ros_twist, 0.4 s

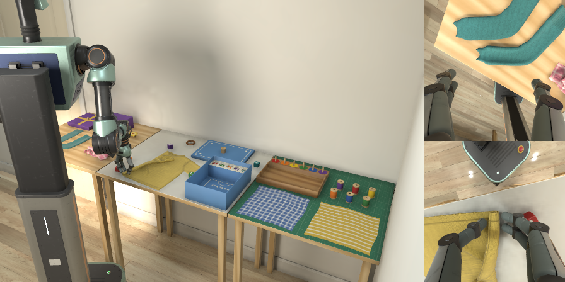R 248 -249 826, -1 0 -100, 64 77 -1, 25, tips 0 -21 145, 12 20 146, -12 20 147. L 544 238 946, 0 0 -100, 0 -100 0, 126, tips 0 75 145, 12 -74 147, -12 -74 147. Base. Camera -1449 -622 1819, 90 -3 -44, -3 -100 0

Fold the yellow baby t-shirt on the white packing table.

right_twist: {linear: {x: -0.001, y: 0.000, z: -0.011}, angular: {x: 0.00, y: 0.00, z: 0.00}}
right_gripper: {position: 0.025}
right_thumb: {thumb_x: 0.000, thumb_y: 0.000, thumb_z: 0.000}
right_index: {index_x: 0.000, index_y: 0.000, index_z: 0.000}
right_middle: {middle_x: 0.000, middle_y: 0.000, middle_z: 0.000}
left_twist: {linear: {x: 0.000, y: 0.000, z: 0.000}, angular: {x: 0.00, y: 0.00, z: 0.00}}
left_gripper: {position: 0.126}
left_thumb: {thumb_x: 0.000, thumb_y: 0.000, thumb_z: 0.000}
left_index: {index_x: 0.000, index_y: 0.000, index_z: 0.000}
left_middle: {middle_x: 0.000, middle_y: 0.000, middle_z: 0.000}
cmd_vel: {linear: {x: 0.000, y: 0.000}, angular: {z: 0.000}}
